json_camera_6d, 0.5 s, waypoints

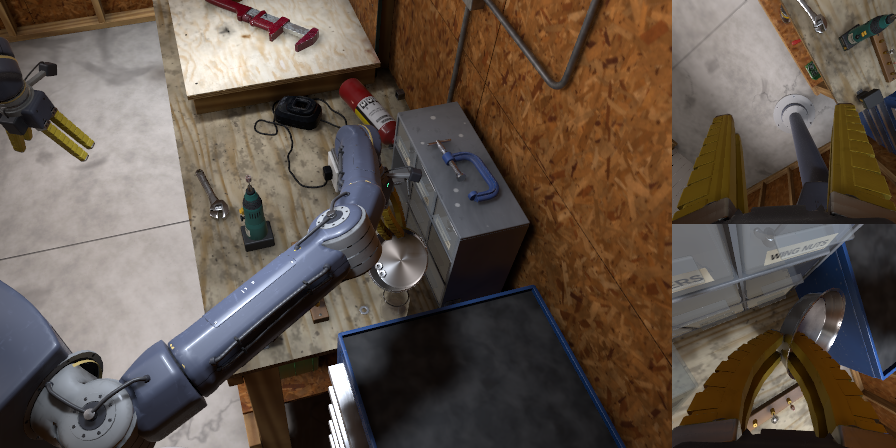R 138 21 1396, 39 79 48, -24 59 -77, 3. L -561 -151 1217, 8 48 87, 97 15 -17, 110. Camera 1313, 1 -61 -79
{"right": {"position": [0.138, 0.021, 1.396], "rotation": [0.890, -0.184, -0.417, -0.239, 0.592, -0.770], "gripper": 0.003}, "left": {"position": [-0.561, -0.151, 1.217], "rotation": [0.217, -0.864, 0.455, 0.973, 0.152, -0.175], "gripper": 0.110}}

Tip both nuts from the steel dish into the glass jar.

{"right": {"position": [0.147, 0.028, 1.394], "rotation": [0.749, -0.195, -0.634, -0.228, 0.822, -0.521], "gripper": 0.000}, "left": {"position": [-0.562, -0.151, 1.217], "rotation": [0.217, -0.863, 0.456, 0.973, 0.152, -0.174], "gripper": 0.110}}
